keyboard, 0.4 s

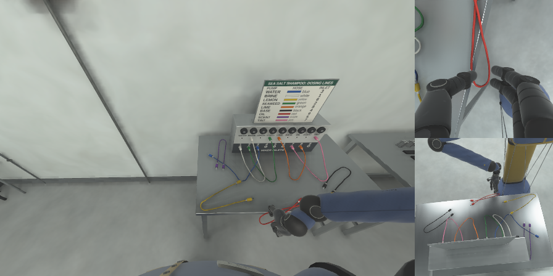R 362 854 249, 10 94 34, 22 31 -93, 28, tips 0 -26 177, 15 25 178, -15 25 178. Base. Camera 1746, 0 68 73, 100 1 0

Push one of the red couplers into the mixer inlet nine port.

> a5 f15 s3 i4 q1 j1 x7 thumb 0 4 -1 index 0 -4 -1 middle 0 -4 -1
